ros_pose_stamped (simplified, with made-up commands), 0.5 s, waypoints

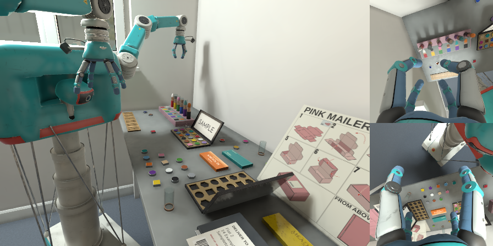R 289 25 306, 0 0 -100, 0 100 0, 126, tips 0 -73 123, 72 0 123, 0 72 123, -72 0 123. L -44 768 401, -3 -1 -100, 100 2 -3, 51, tips 0 32 123, 32 0 123, 0 -32 123, -32 0 123. Base. Camera 836 -272 402, -58 75 -33, 78 62 4
right_pose: {position: {x: 0.2892, y: 0.0255, z: 0.3057}, orientation: {x: 0.000, y: -1.000, z: 0.000, w: 0.001}}
right_gripper: {position: 0.1261}
right_thumb: {thumb_x: 0.0000, thumb_y: -0.0726, thumb_z: 0.1232}
right_index: {index_x: 0.0724, index_y: 0.0000, index_z: 0.1233}
right_middle: {middle_x: 0.0000, middle_y: 0.0724, middle_z: 0.1233}
right_ring: {ring_x: -0.0724, ring_y: 0.0000, ring_z: 0.1233}
left_pose: {position: {x: -0.0442, y: 0.7683, z: 0.4014}, orientation: {x: -0.700, y: -0.714, z: 0.014, w: 0.010}}
left_gripper: {position: 0.0509}
left_thumb: {thumb_x: 0.0000, thumb_y: 0.0322, thumb_z: 0.1231}
left_index: {index_x: 0.0324, index_y: 0.0000, index_z: 0.1230}
left_middle: {middle_x: 0.0000, middle_y: -0.0322, middle_z: 0.1231}
left_ring: {ring_x: -0.0324, ring_y: 0.0000, ring_z: 0.1230}
base: {forward: 0.0000, left: 0.0000, turn_left: 0.000}

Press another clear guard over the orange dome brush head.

right_pose: {position: {x: 0.2885, y: 0.0258, z: 0.3066}, orientation: {x: 0.000, y: -1.000, z: 0.000, w: 0.000}}
left_pose: {position: {x: 0.0505, y: 0.7305, z: 0.4066}, orientation: {x: -0.764, y: -0.645, z: 0.010, w: 0.011}}
left_gripper: {position: 0.0512}
left_thumb: {thumb_x: 0.0000, thumb_y: 0.0320, thumb_z: 0.1223}
left_index: {index_x: 0.0330, index_y: 0.0000, index_z: 0.1227}
left_middle: {middle_x: 0.0000, middle_y: -0.0327, middle_z: 0.1229}
left_ring: {ring_x: -0.0326, ring_y: 0.0000, ring_z: 0.1224}
